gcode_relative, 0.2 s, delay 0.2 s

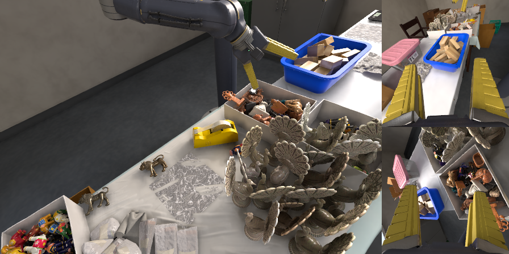R 588 -384 242, 48 45 -76, -47 -59 -65, 110. L 448 368 249, 39 -87 -31, -92 -38 -9, 110. Camera 889 -912 613, -61 35 -71, 63 76 -15

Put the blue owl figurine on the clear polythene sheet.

T1 G91 G1 X-4.3 Y-28.1 Z-9.0 A-7.7 B-1.2 C1.4 S110.2
T2 G91 G1 X0.0 Y0.0 Z0.0 A0.0 B0.0 C0.0 S110.2
